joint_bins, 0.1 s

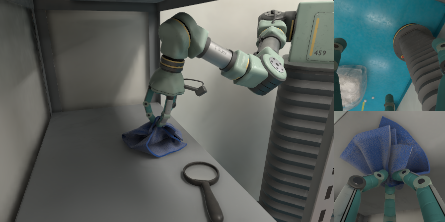R joints 67 -7 49 76 65 136 89, 560 -440 1030, -2 -24 -97, 96 -27 5, 8, tips 0 -10 148, 10 7 148, -11 8 148. L joints 111 36 -96 117 -106 108 -45, 418 142 1151, 0 0 -100, 0 -100 0, 142, tips 0 82 147, 71 -41 147, -71 -41 147. Torso joints 450. Camera 1093 -154 1275, -84 -42 -34, -44 90 0

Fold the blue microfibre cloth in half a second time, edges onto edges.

123 126 126 144 138 125 125 0 128 128 128 128 128 128 128 128 128 128 128 128 128 128 128 128 255 128 128 128 128 128 128 128 128 128 128
